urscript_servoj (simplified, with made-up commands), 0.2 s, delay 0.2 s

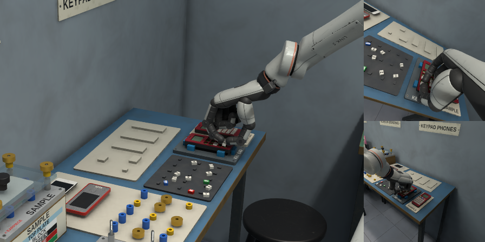R joints 19 0 129 46 24 -67, 567 -80 38, 5 11 -99, 100 -2 5, 0, tips 25 53 155, 27 79 157, 9 64 91, -15 60 81, -31 59 74. Torso joints 425. Base. Camera 42 1292 705, 40 -83 -38, -89 -45 5
servoj([0.3361, 0.0035, 2.2556, 0.7954, 0.4229, -1.1615])
rq_move(255)
set_thumb([0.025, 0.053, 0.155])
set_index([0.027, 0.079, 0.157])
set_middle([0.009, 0.064, 0.091])
set_ring([-0.015, 0.060, 0.081])
set_little([-0.031, 0.059, 0.074])
set_torso([0.425])
set_base([0.000, 0.000, 0.0000])

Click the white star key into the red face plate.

servoj([0.3302, 0.0037, 2.2658, 0.8041, 0.3959, -1.1464])
set_thumb([0.025, 0.057, 0.153])
set_index([0.027, 0.075, 0.155])
set_ring([-0.014, 0.059, 0.081])
set_little([-0.030, 0.058, 0.074])
set_base([0.000, 0.000, -0.0001])
